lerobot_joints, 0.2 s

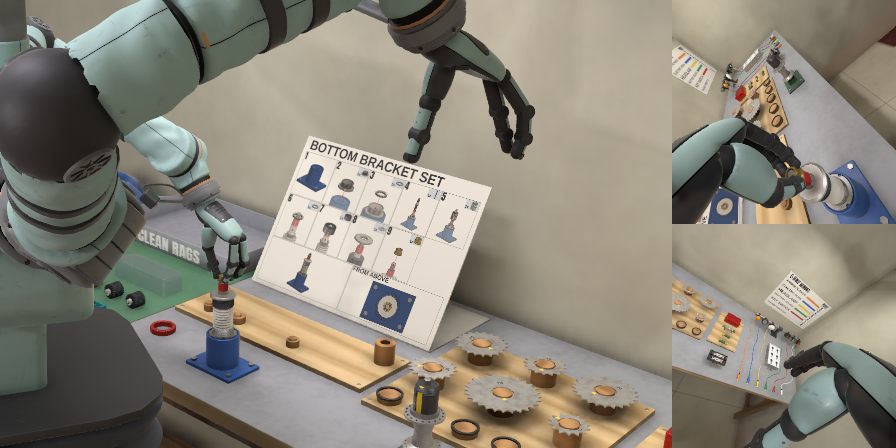R joints 49 130 -22 105 149 -87 38, 331 -431 587, 0 0 -100, 100 0 0, 81, tips 13 -10 103, 18 89 104, 3 90 105. L joints 43 91 -71 118 101 -28 -16, 366 309 164, 0 1 -100, -61 79 1, 7, tips 14 -29 104, 21 -47 105, 5 -49 105. Torso joints 374. Base. Camera -165 -1240 858, 40 85 -35, 91 -41 5
{"right_j1.pos": 49.2, "right_j2.pos": 130.4, "right_j3.pos": -22.1, "right_j4.pos": 105.2, "right_j5.pos": 149.1, "right_j6.pos": -86.5, "right_j7.pos": 37.8, "right_grip.pos": 100, "right_thumb_x.pos": 12.6, "right_thumb_y.pos": -10.3, "right_thumb_z.pos": 103.3, "right_index_x.pos": 17.8, "right_index_y.pos": 89.0, "right_index_z.pos": 104.3, "right_middle_x.pos": 3.4, "right_middle_y.pos": 89.6, "right_middle_z.pos": 105.3, "left_j1.pos": 42.9, "left_j2.pos": 91.0, "left_j3.pos": -71.3, "left_j4.pos": 118.1, "left_j5.pos": 100.7, "left_j6.pos": -28.3, "left_j7.pos": -16.1, "left_grip.pos": 9, "left_thumb_x.pos": 14.2, "left_thumb_y.pos": -28.6, "left_thumb_z.pos": 103.8, "left_index_x.pos": 20.6, "left_index_y.pos": -47.5, "left_index_z.pos": 105.3, "left_middle_x.pos": 5.3, "left_middle_y.pos": -49.1, "left_middle_z.pos": 104.7, "t1.pos": 374.5, "forward.pos": 0.0, "left.pos": 0.0, "turn_left.pos": 0.0}

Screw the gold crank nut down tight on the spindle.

{"right_j1.pos": 48.9, "right_j2.pos": 130.3, "right_j3.pos": -21.6, "right_j4.pos": 104.9, "right_j5.pos": 149.2, "right_j6.pos": -86.8, "right_j7.pos": 38.0, "right_grip.pos": 100, "right_thumb_x.pos": 12.6, "right_thumb_y.pos": -10.3, "right_thumb_z.pos": 103.3, "right_index_x.pos": 17.8, "right_index_y.pos": 89.0, "right_index_z.pos": 104.3, "right_middle_x.pos": 3.4, "right_middle_y.pos": 89.6, "right_middle_z.pos": 105.3, "left_j1.pos": 39.2, "left_j2.pos": 85.6, "left_j3.pos": -62.2, "left_j4.pos": 108.7, "left_j5.pos": 129.7, "left_j6.pos": -49.0, "left_j7.pos": -51.0, "left_grip.pos": 0, "left_thumb_x.pos": 14.7, "left_thumb_y.pos": -40.5, "left_thumb_z.pos": 99.8, "left_index_x.pos": 18.6, "left_index_y.pos": -40.0, "left_index_z.pos": 102.5, "left_middle_x.pos": 5.3, "left_middle_y.pos": -44.0, "left_middle_z.pos": 102.7, "t1.pos": 373.6, "forward.pos": 0.0, "left.pos": 0.0, "turn_left.pos": 0.0}
